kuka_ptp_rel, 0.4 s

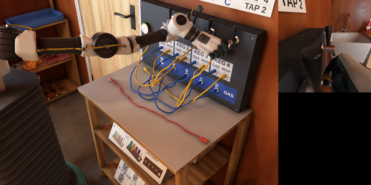R joints 71 45 22 -32 -56 106, 490 -836 257, 46 -46 -76, -54 -82 17, 1, tips 12 36 105, 18 58 109, 7 45 62, -10 43 56, -22 42 51. Torso joints 296. Base. Camera -507 -948 754, 73 37 -58, 43 -90 -4

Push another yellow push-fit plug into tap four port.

PTP_REL {A1 -15.56, A2 3.77, A3 21.12, A4 14.38, A5 -6.30, A6 -3.50}
GRIP(0.0)
SET_base({forward 0.3, left -0.2, turn_left 0.05})
